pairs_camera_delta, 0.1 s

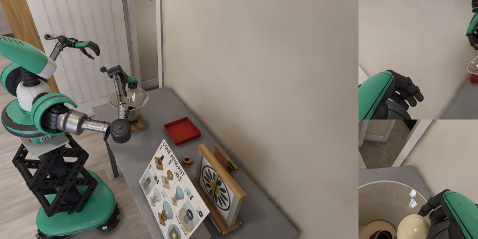R -297 -164 1481, -3 75 67, 47 -58 67, 34, tips 15 13 124, 15 79 125, 6 45 63, -10 43 56, -22 41 51. L -565 -426 1672, 61 66 44, -78 38 51, 35, tips 15 -22 124, 21 -72 125, 4 -72 125, -12 -72 121, -28 -75 109. Base. Camera 1141, 2 -75 -66

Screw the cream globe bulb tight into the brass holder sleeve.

R: position x=-8 y=+23 z=+30 rotation rx=+0.1 ry=-5.2 rz=-4.6 grip=-15 thumb thumb_x=+1 thumb_y=+20 thumb_z=-3 index index_x=+3 index_y=-20 index_z=-4 middle middle_x=+0 middle_y=+0 middle_z=+0 ring ring_x=+0 ring_y=-1 ring_z=+0 little little_x=+0 little_y=+0 little_z=+0 | L: position x=+0 y=+0 z=-1 grip=-1 thumb thumb_x=+0 thumb_y=+1 thumb_z=+0 middle middle_x=+0 middle_y=+0 middle_z=+0 ring ring_x=+0 ring_y=+0 ring_z=+0 | base forward=+0 left=+0 turn_left=+0.0
